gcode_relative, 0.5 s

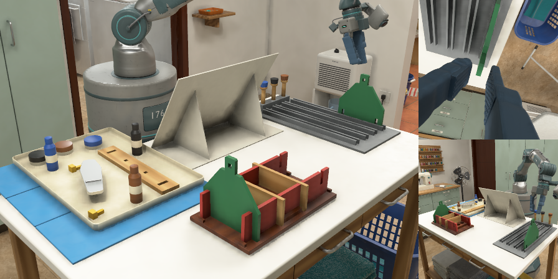R 666 474 1084, 34 -2 -94, 5 100 0, 23. Base. Camera 1408 -1034 1513, -63 66 -41, 72 69 -1

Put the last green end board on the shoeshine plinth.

G91 G1 X1.5 Y-2.4 Z-22.5
